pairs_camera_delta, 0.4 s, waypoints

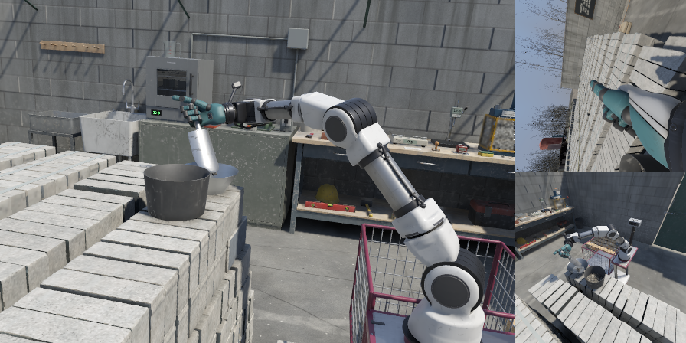R -213 -179 1160, -49 -4 -87, -85 26 46, 0, tips 70 93 80, 22 41 62, 6 39 53, -12 41 47. Camera 1481, 7 -96 -26

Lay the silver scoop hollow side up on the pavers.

position x=+73 y=-21 z=-77 rotation rx=+19.0 ry=-3.8 rz=+18.6 thumb thumb_x=-5 thumb_y=+3 thumb_z=+0 index index_x=+0 index_y=+2 index_z=-3 middle middle_x=+0 middle_y=+3 middle_z=+0 ring ring_x=+0 ring_y=+2 ring_z=+0
